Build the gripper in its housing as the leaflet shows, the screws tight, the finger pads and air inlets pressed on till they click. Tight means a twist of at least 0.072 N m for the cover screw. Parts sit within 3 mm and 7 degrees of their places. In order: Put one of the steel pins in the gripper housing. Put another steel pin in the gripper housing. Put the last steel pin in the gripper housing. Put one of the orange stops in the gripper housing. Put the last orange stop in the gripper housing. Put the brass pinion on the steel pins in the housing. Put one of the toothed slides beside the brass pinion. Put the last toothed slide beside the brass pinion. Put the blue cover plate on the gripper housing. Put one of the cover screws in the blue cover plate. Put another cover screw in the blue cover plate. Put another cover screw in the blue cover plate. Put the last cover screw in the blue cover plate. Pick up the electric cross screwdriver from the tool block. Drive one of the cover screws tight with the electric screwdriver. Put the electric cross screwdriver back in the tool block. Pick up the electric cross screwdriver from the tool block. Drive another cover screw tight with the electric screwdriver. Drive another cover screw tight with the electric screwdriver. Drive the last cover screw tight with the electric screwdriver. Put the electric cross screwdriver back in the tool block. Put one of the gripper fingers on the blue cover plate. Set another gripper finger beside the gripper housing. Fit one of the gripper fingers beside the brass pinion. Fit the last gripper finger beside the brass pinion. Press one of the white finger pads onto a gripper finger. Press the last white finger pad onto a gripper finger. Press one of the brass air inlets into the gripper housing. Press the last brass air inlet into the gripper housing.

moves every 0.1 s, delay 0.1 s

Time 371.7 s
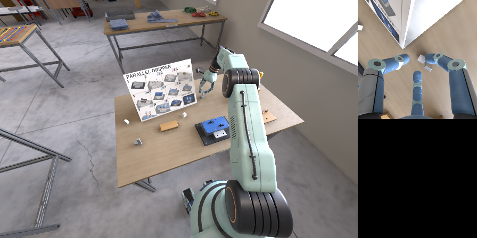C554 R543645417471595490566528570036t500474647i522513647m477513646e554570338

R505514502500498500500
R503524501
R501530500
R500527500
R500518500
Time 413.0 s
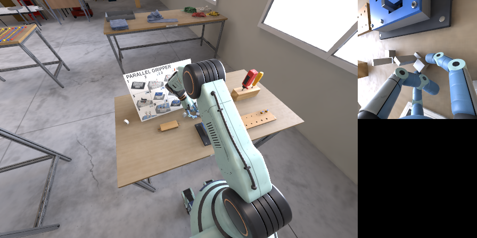C554 R532657375563574477431567526038t500528602i523513646m477513647e518556327

R500473500506507500500
R501472498512517501500
R502474497518525501500
R502479497520529501500
R501484498519531501500
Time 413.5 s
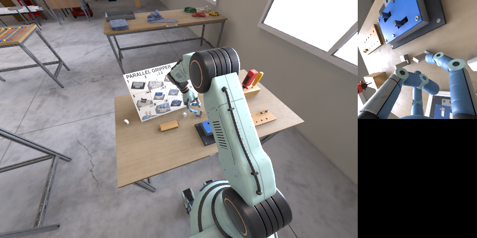C554 R532644374556580477442557558038t500528602i523513646m477513647e521547322

R500487499518531501500
R500489499517530501500
R500491498517531501500
R500492498516531501500
R500492499515531501500
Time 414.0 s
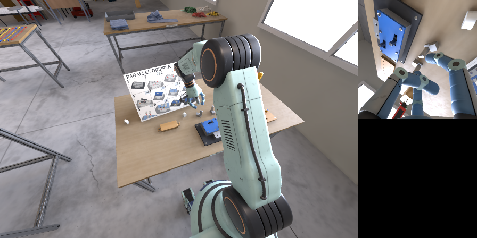C554 R532638373541589477489529595038t500528602i523513646m477513647e527538317

R500493499514532501500
R500494500513532501500
R500494500513533501500
R500494500512533502500
R500494501512534502500
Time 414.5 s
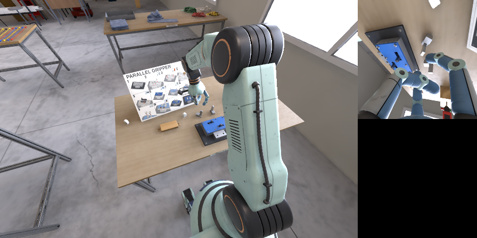C554 R531634373524595482553503584038t500528602i523513646m477513647e533531311

R501495501512536502500
R500496501511537502500
R501497501510538502500
R501498502510538503500
R501501502509538504500
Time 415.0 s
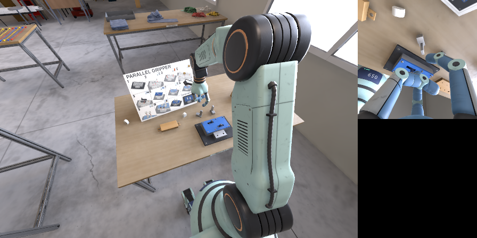C554 R531633374512599489593493535038t500528602i523513646m477513647e536527307

R502503502508538504500
R502508502507535504500
R502512502506530503500
R502514502504520502500
R501514501502510502500
